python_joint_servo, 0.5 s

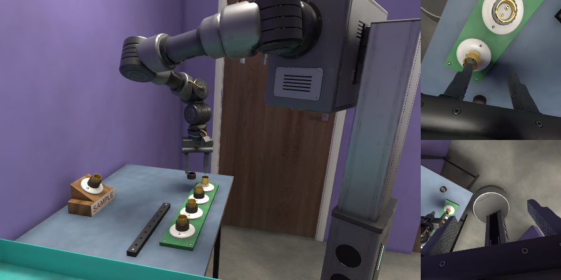R joints 150 25 -138 117 -52 40 -172, 454 -239 485, 0 0 -100, -26 -97 0, 110. L joints 79 19 -114 109 -68 -18 -38, 409 142 88, 0 0 -100, 60 80 0, 56. Torso joints 860. Camera -242 795 453, 65 -72 -26, -74 -68 4
right.servo_j([2.622, 0.433, -2.404, 2.039, -0.914, 0.704, -3.008])
right.gripper.move(0.110)
left.servo_j([1.382, 0.328, -1.983, 1.908, -1.180, -0.319, -0.655])
left.gripper.move(0.056)
torso.move(0.860)

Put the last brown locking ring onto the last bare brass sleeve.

right.servo_j([2.622, 0.433, -2.404, 2.039, -0.914, 0.704, -3.009])
left.servo_j([1.308, 0.126, -1.856, 1.379, -1.213, -0.194, -0.040])
